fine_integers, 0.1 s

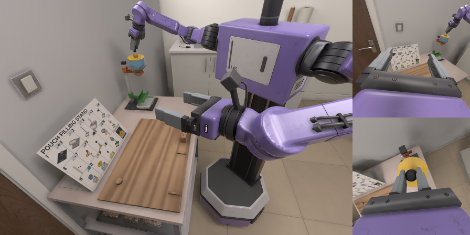R 293 -682 425, 21 -41 -89, -89 -46 1, 28. L 545 80 488, 27 -96 -7, -96 -26 -14, 94. Base. Camera 733 351 710, -45 -65 -62, -79 61 -6
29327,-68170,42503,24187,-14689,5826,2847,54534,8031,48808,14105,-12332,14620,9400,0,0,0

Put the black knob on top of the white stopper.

29337,-68185,42285,24190,-14685,5822,1847,54538,8026,48805,14102,-12331,14621,9400,0,2,0
